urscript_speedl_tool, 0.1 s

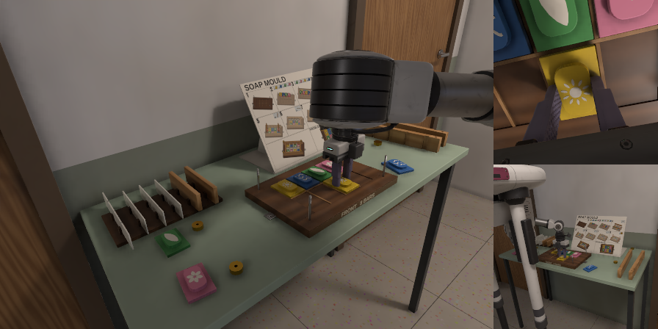R 229 405 711, 0 100 1, 80 0 60, 33. Base. Camera 445, -3 44 90, 100 7 0

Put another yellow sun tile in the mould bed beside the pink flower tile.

speedl(in_tool([0.000, 0.000, 0.000, 0.00, 0.00, 0.00]), a=5)
rq_move(154)
set_base([0.000, 0.000, 0.00])
